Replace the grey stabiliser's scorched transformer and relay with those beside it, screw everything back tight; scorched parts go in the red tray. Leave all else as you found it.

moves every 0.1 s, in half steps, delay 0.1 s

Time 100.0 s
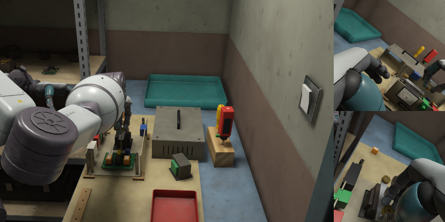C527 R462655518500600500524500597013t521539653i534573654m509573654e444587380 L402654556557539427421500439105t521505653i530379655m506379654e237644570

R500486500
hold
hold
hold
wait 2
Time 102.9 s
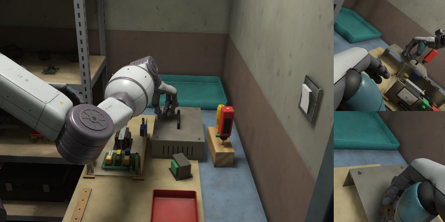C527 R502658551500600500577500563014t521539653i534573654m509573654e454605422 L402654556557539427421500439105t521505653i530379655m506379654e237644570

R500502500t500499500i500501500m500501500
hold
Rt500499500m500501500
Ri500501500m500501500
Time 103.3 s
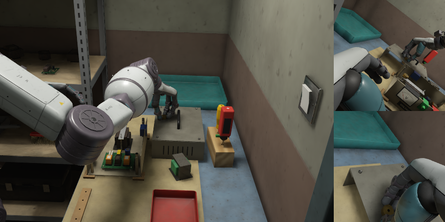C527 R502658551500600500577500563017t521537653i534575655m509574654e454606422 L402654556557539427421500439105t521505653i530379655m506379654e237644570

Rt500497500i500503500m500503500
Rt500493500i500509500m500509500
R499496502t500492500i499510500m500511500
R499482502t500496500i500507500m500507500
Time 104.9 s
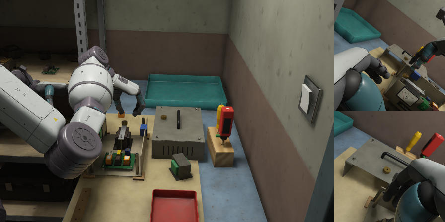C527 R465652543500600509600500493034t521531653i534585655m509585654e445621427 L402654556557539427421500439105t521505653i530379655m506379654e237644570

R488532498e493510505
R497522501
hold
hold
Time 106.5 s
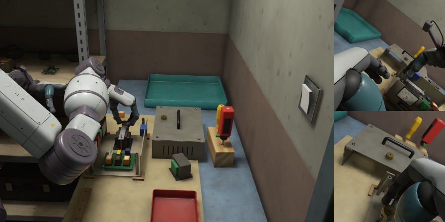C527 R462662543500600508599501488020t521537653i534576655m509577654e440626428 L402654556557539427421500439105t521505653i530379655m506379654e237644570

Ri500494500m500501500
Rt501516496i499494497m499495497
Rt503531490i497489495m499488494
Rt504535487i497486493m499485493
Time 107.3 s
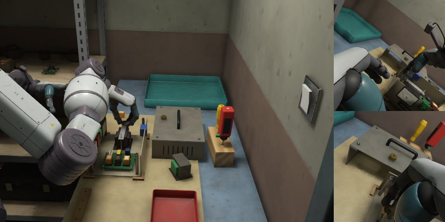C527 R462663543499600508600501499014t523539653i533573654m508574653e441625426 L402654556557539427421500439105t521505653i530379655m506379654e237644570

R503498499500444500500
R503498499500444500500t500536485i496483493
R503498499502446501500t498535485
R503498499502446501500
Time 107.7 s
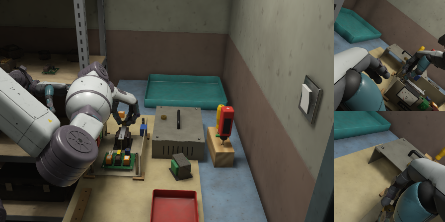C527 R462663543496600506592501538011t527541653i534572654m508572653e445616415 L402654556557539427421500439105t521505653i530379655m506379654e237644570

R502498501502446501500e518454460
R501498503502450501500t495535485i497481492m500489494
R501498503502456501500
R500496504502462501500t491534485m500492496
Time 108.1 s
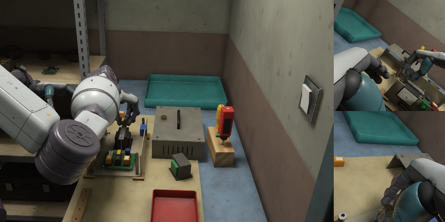C527 R462663542494600504572501569009t530542652i534573654m508568652e448608406 L402654556557539427421500439105t521505653i530379655m506379654e237644570

R498496504502468501500
R498496504502474501500t489534485
R498498504500480500500
R500498504500488500500
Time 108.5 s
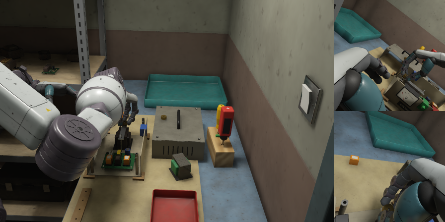C527 R462663542493600503556501583010t526541652i535572654m508571653e450603403 L402654556557539427421500439105t521505653i530379655m506379654e237644570

R503498504t495533485i496483493m500486493
hold
hold
Rt504533486m500484492
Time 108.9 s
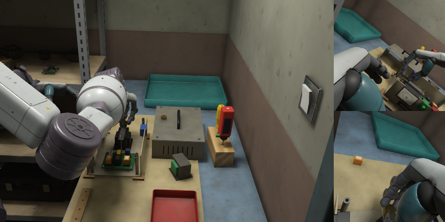C527 R462663543493600503553501585010t516541652i535570653m508574654e450602403 L402654556557539427421500439105t521505653i530379655m506379654e237644570

hold
L502500501
hold
Rt506533486m498483493
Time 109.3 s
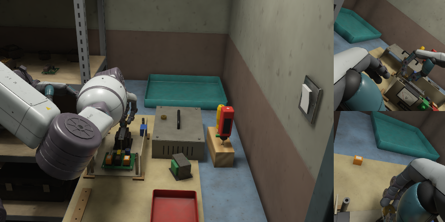C527 R462663543493600503553501585010t516541652i535570653m510574653e450602403 L402654556557539427421500439105t521505653i530379655m506379654e237644570

hold
Rt507534486
R500500500
hold
Rt508533486m500483492
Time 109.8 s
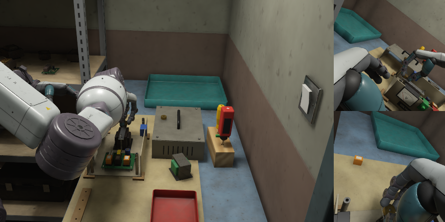C527 R461663543493600503553501585010t516542652i535570653m508574654e450602403 L402654556557539427421500439105t521505653i530379655m506379654e237644570

hold
Rt507529489i496487494m499485493
R502498501t502513497i498494498m499493498
R504496502t499500500i499500500m499500500
R504496502500494500500t499500500i500501500m500501500
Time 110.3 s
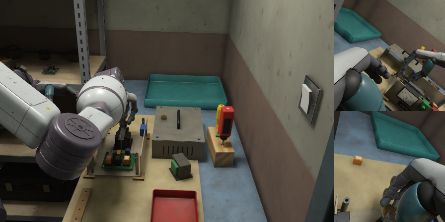C527 R462663543493600503553501585012t517541652i535570654m508574654e450602403 L402654556557539427421500439105t521505653i530379655m506379654e237644570

R504496502500488500500t499501499
R502498501500472500500
R502498501500452500500
R502500501500438500500t505501500i499501500m501501500
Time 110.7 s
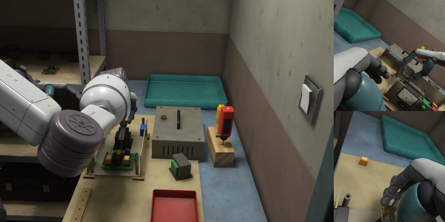C527 R462662543493600502543501590015t516538652i535572654m508575654e451600403 L402654556557539427421500439105t521505653i530379655m506379654e237644570

R502500501501432503500t506508499i498498500m501498499e529458518
R502498501501436503500t505516496i497494498m500494498
R501498503502446501500t503521494i497491497m499491497e520478527
R501498503500468500500t500509498i499496499m500497499
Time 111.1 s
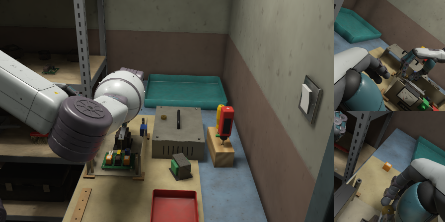C527 R462662543492600498493501600015t521539653i534573654m509575654e456592406 L402654556557539427421500439105t521505653i530379655m506379654e237644570

R501496503500494500500t499499500i501501500m500502500
R499496502501522498500t499498500e485522485
R497496501501546494500t499498500i501502500m500503500e465552472
R496498498500562491500e460558473
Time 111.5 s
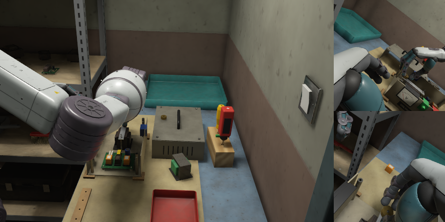C527 R462662543494600499495501600019t520536653i535573654m509576654e456593407 L402654556557539427421500439105t521505653i530379655m506379654e237644570

R498498499499568490500t500498499i500503500m500503500
R502498501499566493500t500496500i500504500m500504500
R514500512501542494500t500497500i500504500m500504500
R527500522500516496500t501499500i500506500
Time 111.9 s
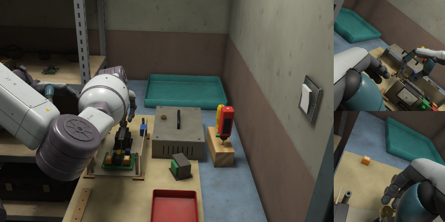C527 R462661543498600500541500591025t519534653i535577654m509580654e450603404 L402654556557539427421500439105t521505653i530379655m506379654e237644570

R530498521i499505500
R524500518
R517502523t502508499
R510502528t503509499
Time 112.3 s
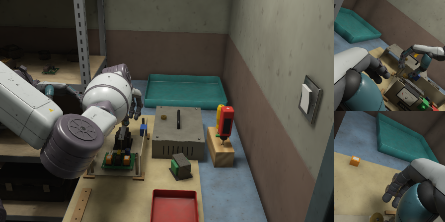C527 R468661546500600500544500590035t518527653i534582654m509582654e450605408 L402654556557539427421500439105t521505653i530379655m506379654e237644570

R496502532t504509499
R482502529t505507500m500501501
R471502516
R467502502t503500500
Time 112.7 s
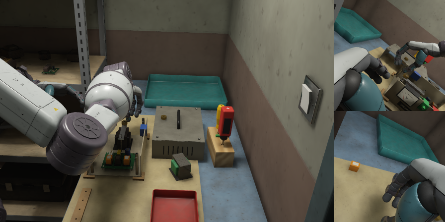C527 R467661553500600500543500590026t521537652i534583654m509583654e451607414 L402654556557539427421500439105t521505653i530379655m506379654e237644570

R474500486t500496500
R483500477t499496501
R491502475t498493502
R501504473t497490502
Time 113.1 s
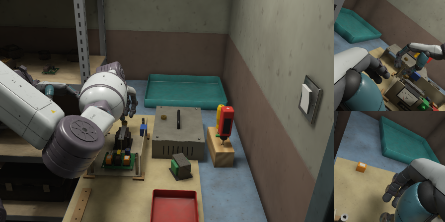C527 R462661551500600500543500590022t524541651i534583654m509583655e450608412 L402654556557539427421500439105t521505653i530379655m506379654e237644570

R512504475t495488502
R519504478t492487502
R525506484t489488502
R528506490t488491501
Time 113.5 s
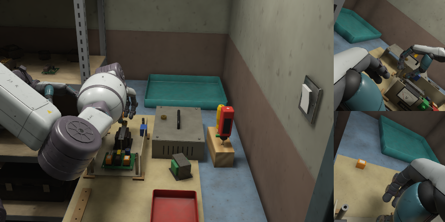C527 R462660547500600500544500590029t528534653i534583654m509583655e449607408 L402654556557539427421500439105t521505653i530379655m506379654e237644570

R528508499t489497500
R525506512t493502499e509494509
R518500521t498505499
R509498525t504507499
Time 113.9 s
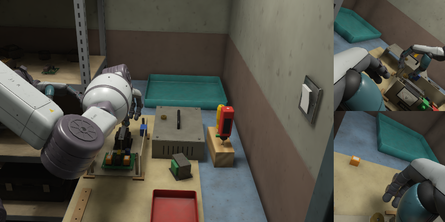C527 R468661547500600500544500590037t515525654i534583654m509583655e450606408 L402654556557539427421500439105t521505653i530379655m506379654e237644570

R496500528t506507499
R485500528t507506499
R472500517t508505500
R464500503t509503500
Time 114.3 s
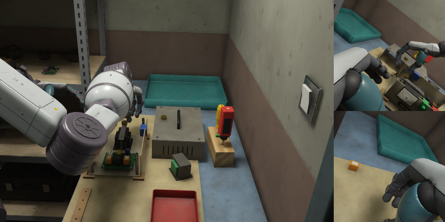C527 R468661552500600500543500590030t515533652i534583654m509583655e451607414 L402654556557539427421500439105t521505653i530379655m506379654e237644570

R468500487t508499501
R480500478t504497501
R491502475
R499504472t499493502
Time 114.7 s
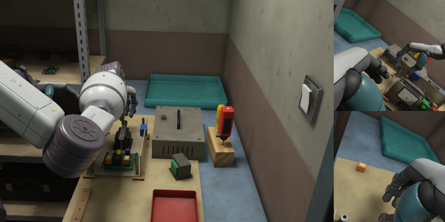C527 R462661551500600500543500590024t526539652i534583654m509583655e450608412 L402654556557539427421500439105t521505653i530379655m506379654e237644570

R505502466t496492502
R507502463t494491502
R507504474t492492501
Rt493496500
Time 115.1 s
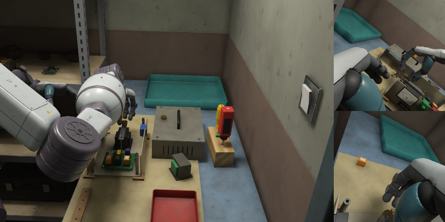C527 R462661544500600500544500590031t524531654i534583654m509583655e449606406 L402654556557539427421500439105t521505653i530379655m506379654e237644570

R500500500t498501499
Rt500503499
hold
hold
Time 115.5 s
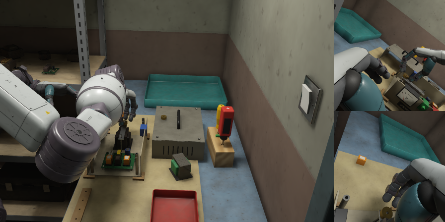C527 R462661544500600500544500590031t521531653i534583654m509583655e449605405 L402654556557539427421500439105t521505653i530379655m506379654e237644570

R514500508
R529502518
R530502521t500501500
R524502518t500506500
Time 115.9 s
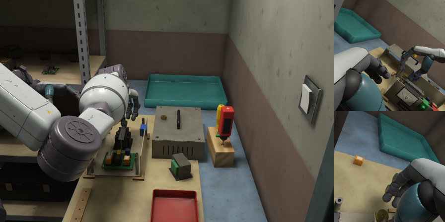C527 R466661545500600500543500590037t521526654i534583654m509583655e449606407 L402654556557539427421500439105t521505653i530379655m506379654e237644570

R518502521t501510499
R511502529t503511499e509502525
R498502533t505511499
R484500530t506508499
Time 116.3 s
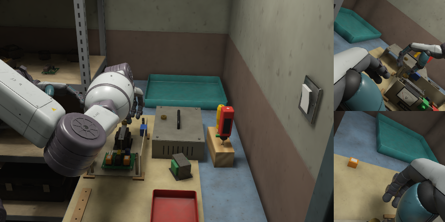C527 R469661549500600500543500590032t518531653i534583654m509583655e451606411 L402654556557539427421500439105t521505653i530379655m506379654e237644570

R471500516
R467500502t501498500
R473500487t499495501
R483500477
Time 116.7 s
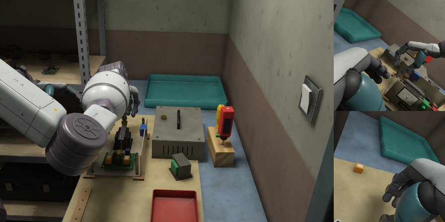C527 R464661553500600500543500590025t523538652i534583654m509583655e451608414 L402654556557539427421500439105t521505653i530379655m506379654e237644570

R492502473t498494501
R501504473t497491502
R512504475t494489502
R519504478t492488502
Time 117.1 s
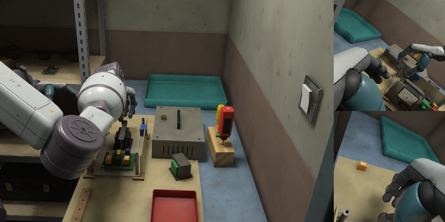C527 R461660549500600500543500590023t527539652i534583654m509583655e450607410 L402654556557539427421500439105t521505653i530379655m506379654e237644570

R525506484t489488501
R530506491t488491500
R530508500t488497499
R526506510t492502499
